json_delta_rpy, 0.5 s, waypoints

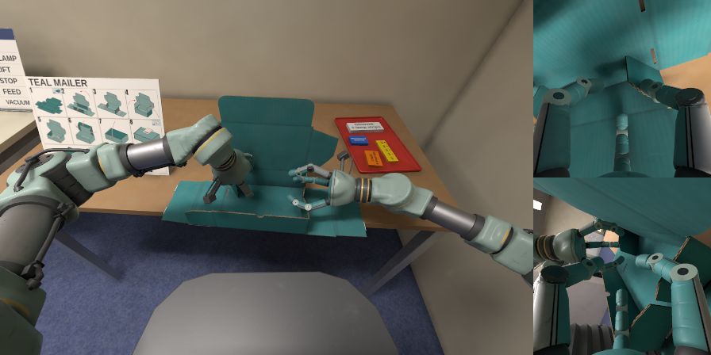R 485 -81 901, 30 93 -20, -12 -17 -98, 53, tips 0 -35 146, 30 11 146, -32 18 147. L 519 64 878, 39 -17 -91, 5 99 -16, 57, tips 0 35 147, 31 -18 147, -33 -19 147. Base. Head -1 47. Camera 102 -1 1340, 68 -1 -73, -1 -100 0

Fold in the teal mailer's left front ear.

{"right": {"position": {"x": -3.1, "y": 2.1, "z": -13.1}, "rotation": {"roll": 1.1, "pitch": 0.4, "yaw": 0.2}, "grip": 0.49, "thumb": {"thumb_x": 0.0, "thumb_y": -0.1, "thumb_z": 0.0}, "index": {"index_x": 7.0, "index_y": 23.4, "index_z": 0.9}, "middle": {"middle_x": -0.4, "middle_y": 9.1, "middle_z": -0.9}}, "left": {"position": {"x": -89.9, "y": 48.6, "z": 37.1}, "rotation": {"roll": 2.1, "pitch": 13.7, "yaw": -5.1}, "thumb": {"thumb_x": 0.0, "thumb_y": 0.9, "thumb_z": 0.0}, "index": {"index_x": 0.0, "index_y": -0.1, "index_z": -0.1}, "middle": {"middle_x": 1.1, "middle_y": 0.5, "middle_z": 0.0}}, "base": {"forward": 0.1, "left": -0.1, "turn_left": 0.0}}
